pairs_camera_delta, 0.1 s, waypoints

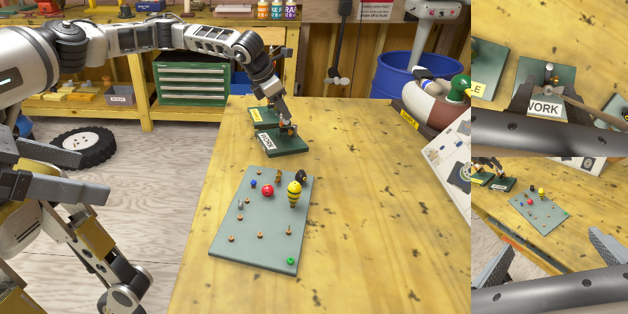R -180 20 374, 71 24 67, 60 30 -74, 110. L 133 -127 888, 49 65 58, 24 54 -81, 42. Base. Camera 505, -1 -83 -56

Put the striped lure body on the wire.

R: position x=+0 y=+0 z=+0 | L: position x=-20 y=-2 z=-14 rotation rx=+0.5 ry=+0.0 rz=+0.0 | base forward=+0 left=+0 turn_left=+0.0
